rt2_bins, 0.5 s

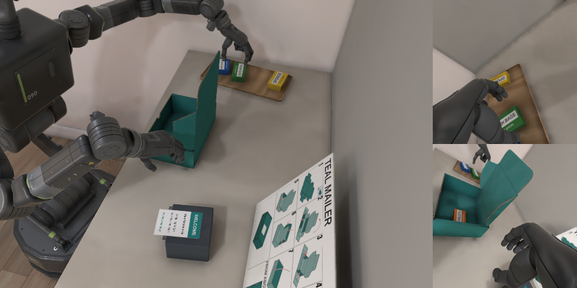R 590 -67 961, 7 15 -99, 41 90 17, 45, tips 15 17 124, 21 77 126, 4 76 125, -13 77 122, -28 80 109. L 522 554 910, 0 -1 -100, -96 -27 1, 68, tips 15 -5 124, 23 -88 125, 6 -88 125, -10 -40 66, -21 -39 60. Base. Camera 978 -587 1674, -29 64 -71, 89 45 4

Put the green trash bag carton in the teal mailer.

0 128 128 128 128 128 128 136 128 128 128 128 128 128 128 128 128 128 128 128 128 128 128 133 146 102 128 128 133 76 128 128 128 128 128 128 128 128 128 128 128 128 128 128 128 128 128 128
